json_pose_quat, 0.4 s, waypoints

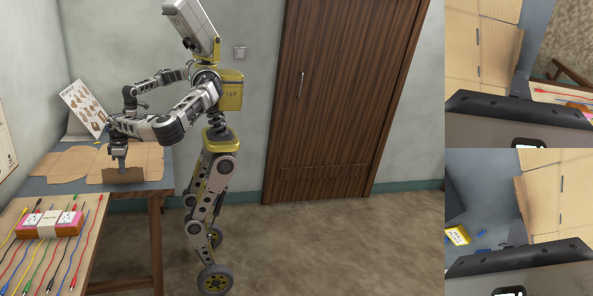R 410 -221 73, 0 0 -100, -3 100 0, 0. L 398 252 74, 0 0 -100, -2 100 0, 0. Base. Camera 193 1317 657, -17 -89 -41, -99 16 5
{"right": {"position": [0.410, -0.221, 0.073], "rotation": [0.001, -0.014, 1.000, -0.001], "gripper": 0.000}, "left": {"position": [0.398, 0.252, 0.074], "rotation": [0.001, -0.011, 1.000, 0.001], "gripper": 0.000}, "base": [0.000, 0.000, 0.000]}

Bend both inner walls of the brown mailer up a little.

{"right": {"position": [0.422, -0.283, 0.062], "rotation": [0.000, -0.014, 1.000, 0.002]}, "left": {"position": [0.406, 0.314, 0.062], "rotation": [0.000, -0.013, 1.000, 0.000]}}
